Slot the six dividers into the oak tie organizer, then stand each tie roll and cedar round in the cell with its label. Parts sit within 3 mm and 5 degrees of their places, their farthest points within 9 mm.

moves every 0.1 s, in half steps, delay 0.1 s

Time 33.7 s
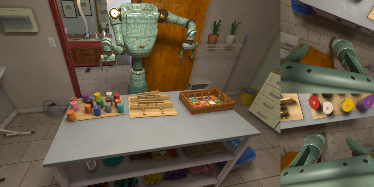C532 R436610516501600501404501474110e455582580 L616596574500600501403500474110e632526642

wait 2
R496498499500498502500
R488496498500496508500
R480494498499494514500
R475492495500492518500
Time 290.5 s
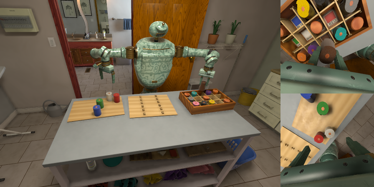C532 R439618482500600500414500551110e403582543 L638632499500600500417500556039e673582562

hold
hold
L500500500
L504514499
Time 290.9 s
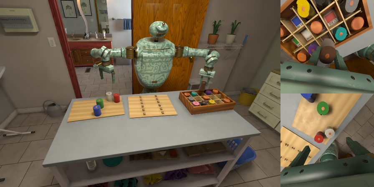C532 R439618483500600500414500551110e403582543 L639632499500600500417500556039e673582562

L506530500
L506544500
L504554501
L501560503
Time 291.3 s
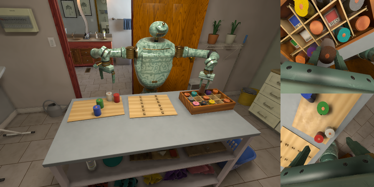C532 R439618483500600500414500551110e403582543 L640641498500600500417500556039e673586563

L501562503500500500500
L500554500
L500546500
L499536502
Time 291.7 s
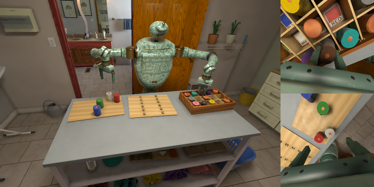C532 R439618483500600500414500551110e403582543 L640653498500600500417500556039e673590562

L499526502
L500512500500500500500
hold
hold
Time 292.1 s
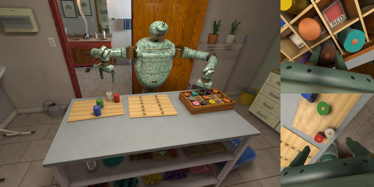C532 R439618483500600500414500551110e403582543 L640657499500600501417500556039e673591562

L499498502500500500511
hold
hold
hold
L500496500
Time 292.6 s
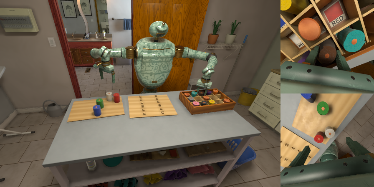C532 R439618483500600500414500551110e403582543 L640657499500600501417500556050e673591562

L500478500
L498454499
L489434496500498500500
L475424488500494500500
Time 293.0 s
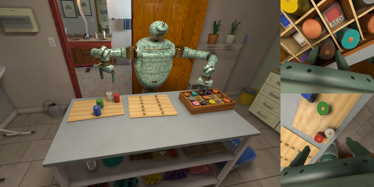C532 R439618483500600500414500551110e403582543 L639648498500600500417500555050e673588562

L449438475500488500500
L425460464500484500500
L411482457500482500500
L407494456500480500500
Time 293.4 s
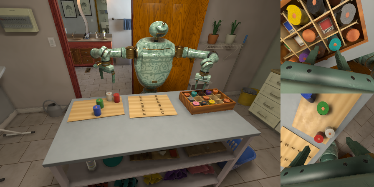C532 R439618483500600500414500551110e403582543 L625639491500600500411500546050e668585549

L407498456500478500500
L409498456500478500500
L407500456499478502500
L407500456499480502500
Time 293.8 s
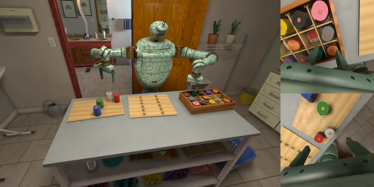C532 R439618483500600500414500551110e403582543 L605639481501600501405500531050e657583531

L408500454499480502500
L406498453498480499500
L407498456498480499500
L413498458499482502500
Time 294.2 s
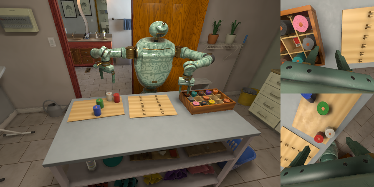C532 R439618482500600500414500551110e403582543 L585639472501600501401501516050e640581517

L422500463499484502500
L434500469497488501500
L447500475
L462498480497496501500
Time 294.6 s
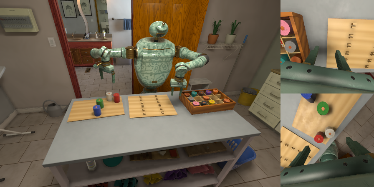C532 R439618482500600500414500551110e403582543 L570639464500600501400500507050e626580510

L478500489
L492500498500500500500
hold
L502498501
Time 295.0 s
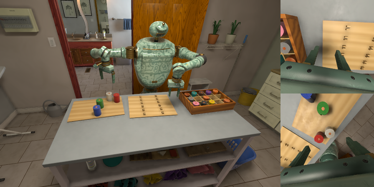C532 R439618483500600500414500551110e403582543 L567639463500600501400500507050e623580509

hold
B501495495
B502487487
B503477477
B503468468
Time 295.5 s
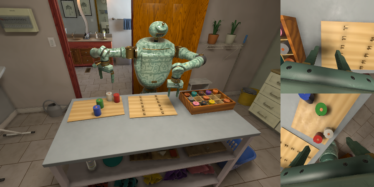C532 R433618484500600500415500553110e396582546 L561639461500600501400500509050e615580504

B504460460
B505453453
B505449448
B505445443
